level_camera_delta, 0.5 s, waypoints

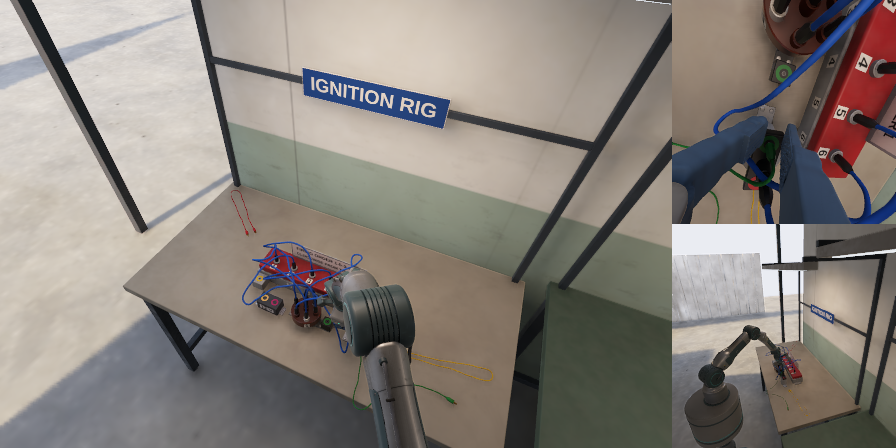R 57 1068 618, 11 97 21, 41 -24 88, 22. Base. Camera 1179, 1 71 70, 100 -2 0

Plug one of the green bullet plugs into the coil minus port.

R513495490483501510500
